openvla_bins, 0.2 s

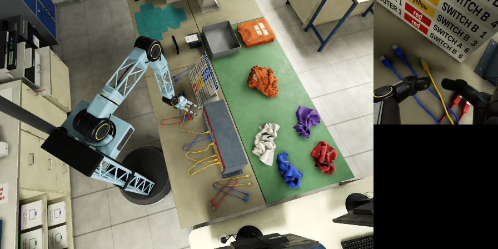R 2 -179 1784, 46 2 89, 73 56 -39, 21, tips 0 -23 158, 30 125 157, 0 21 160, -30 125 157. Camera 1659, -5 -37 -93

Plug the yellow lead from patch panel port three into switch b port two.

128 126 132 136 133 108 34 128 128 128 128 128 128 128 128 128 128 128 128
